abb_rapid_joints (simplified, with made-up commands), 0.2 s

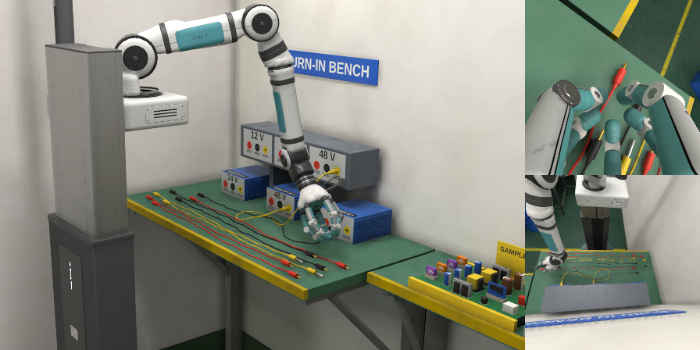R joints 29 69 101 77 -37 92, 454 -380 77, -3 -64 -77, -94 28 -20, 26, tips 0 -21 146, 20 -7 147, 12 17 146, -13 17 146, -20 -7 146. Torso joints 902. Base. Camera -895 -1759 752, 60 76 -25, 78 -62 1
MoveAbsJ [28.6,68.7,100.6,76.9,-36.5,91.9], v10, fine, tool0;
g_MoveTo 26.4;
Set_thumb [0.0,-21.2,146.4];
Set_index [19.9,-6.6,146.5];
Set_middle [12.1,17.2,146.3];
Set_ring [-12.6,17.3,146.2];
Set_little [-20.3,-7.0,146.2];
Set_torso [901.8];
Set_base [0.0,0.0,0.0];

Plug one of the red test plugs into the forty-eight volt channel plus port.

MoveAbsJ [28.7,68.7,100.6,77.2,-36.4,91.7], v10, fine, tool0;
Set_thumb [0.0,-21.4,146.4];
Set_index [19.7,-6.7,146.5];
Set_middle [12.1,16.9,146.2];
Set_ring [-12.7,17.9,146.4];
Set_little [-20.1,-7.0,146.2];
Set_base [0.1,0.0,0.0];
